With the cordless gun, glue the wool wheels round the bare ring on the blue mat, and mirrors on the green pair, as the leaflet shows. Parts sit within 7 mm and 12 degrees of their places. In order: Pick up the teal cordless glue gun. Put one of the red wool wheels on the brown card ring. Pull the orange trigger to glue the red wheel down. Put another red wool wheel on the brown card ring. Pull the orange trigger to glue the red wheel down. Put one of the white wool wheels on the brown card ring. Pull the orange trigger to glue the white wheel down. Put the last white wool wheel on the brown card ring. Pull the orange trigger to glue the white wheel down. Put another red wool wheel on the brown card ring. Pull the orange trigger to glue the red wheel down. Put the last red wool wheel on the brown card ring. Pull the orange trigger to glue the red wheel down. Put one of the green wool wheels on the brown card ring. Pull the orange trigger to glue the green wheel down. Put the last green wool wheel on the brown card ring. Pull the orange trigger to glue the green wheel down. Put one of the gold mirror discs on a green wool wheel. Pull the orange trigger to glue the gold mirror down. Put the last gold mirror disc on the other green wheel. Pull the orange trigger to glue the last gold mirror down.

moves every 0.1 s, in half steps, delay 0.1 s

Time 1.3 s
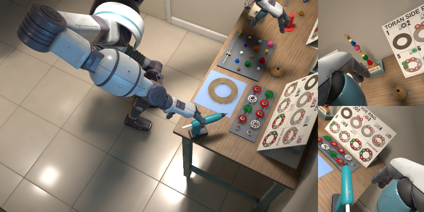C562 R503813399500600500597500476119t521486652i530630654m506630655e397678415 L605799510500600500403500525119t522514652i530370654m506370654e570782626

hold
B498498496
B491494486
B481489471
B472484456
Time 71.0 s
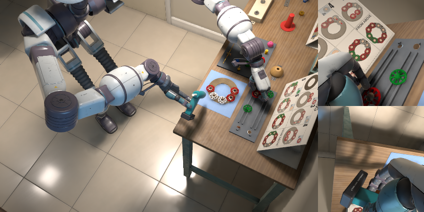C562 R509828426575512435522588542039t525550654i534597656m506621654e393749381 L592858457503600497452504588021t524471634i525414635m509445582e533801587

R534506547 L421502577500508502500e481478601
R548510571 L423504577500506502500i502509496m500499498e479474595
R555514581 L423504579500506502500
R551520579 L421504577500506504500
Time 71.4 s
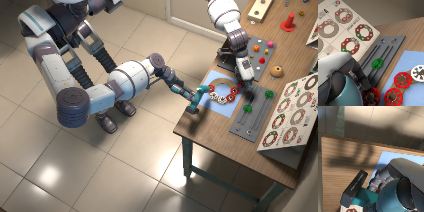C562 R518831438575513435522588542039t525550654i534597656m506621654e407752388 L576859473504600496456505590021t524471634i526415636m509444579e528796607

R546524570e574520545 L425500572502508504500
R533528553 L434500560
R523526536 L448500547500504502500
R510518519500498500500 L469502527
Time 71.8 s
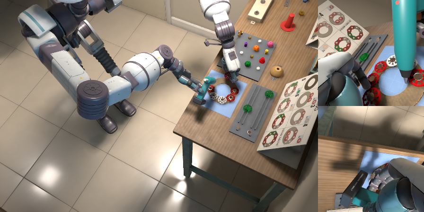C562 R525835449575512435522588542039t525550654i534597656m506621654e418755395 L563859484503600497459504591021t524471634i526415636m509444579e523790618

hold
L500500500502502502500
R500498498500500500500
R500498500 L500500502
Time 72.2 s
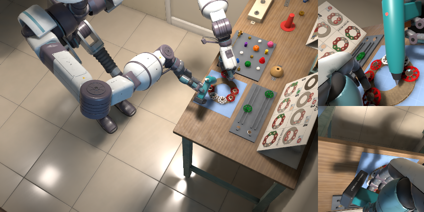C562 R526837451575512435522588542039t525550654i534597656m506621654e420757396 L561859486502600497461504592021t524471634i526415636m509444579e522788622

hold
hold
hold
L498498500
hold
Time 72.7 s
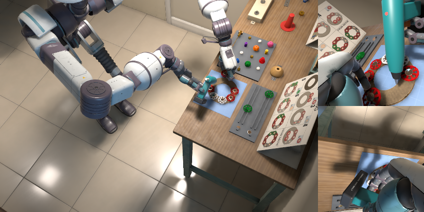C562 R526837451575512435522588542039t525550654i534597656m506621654e420757397 L561859487502600497461504592021t524471634i526415636m509444579e522788622

hold
L500500502
hold
Rt505523491m500486501
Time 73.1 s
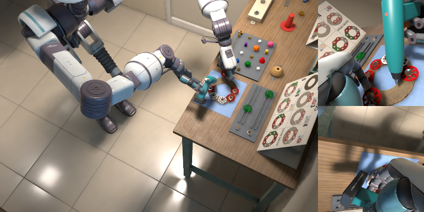C562 R526837451575512435522588542039t525550654i534597656m506621654e420757396 L560859487502600497461504592021t524471634i526415636m509444579e522788622

Rt504523491
hold
Rm500489499
Rm500486498
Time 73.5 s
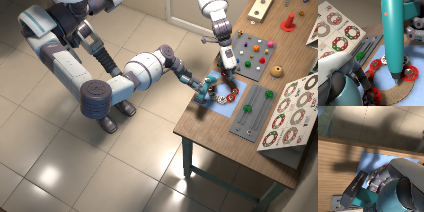C562 R526837451575512435522588542034t524550654i533597656m506611655e420757396 L560859487502600497461504592021t524471634i526415636m509444579e522788622

Rm501483497
hold
hold
Rm500503501
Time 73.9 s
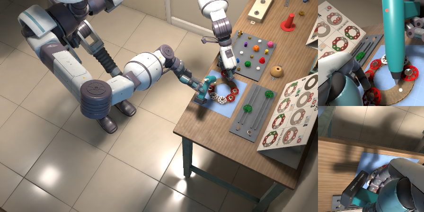C562 R526837451575512435522588542031t525549654i533596656m506604654e420757396 L560859487502600497461504592021t524471634i526415636m509444579e522788622

Rm500506501
Rt502524490m500508501
Rm500502501
Rm500494500
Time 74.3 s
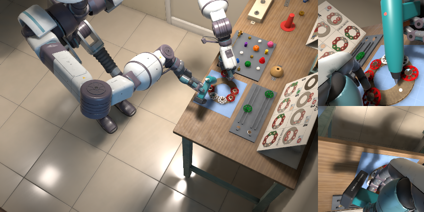C562 R526837451575512435522588542035t523550654i533596656m506614655e420757396 L560859487502600497461504592021t524471634i526415636m509444579e522788622

Rt506523491m500488500
Rt508523491m500505500
Rt509523491m500514500
Rm500518499
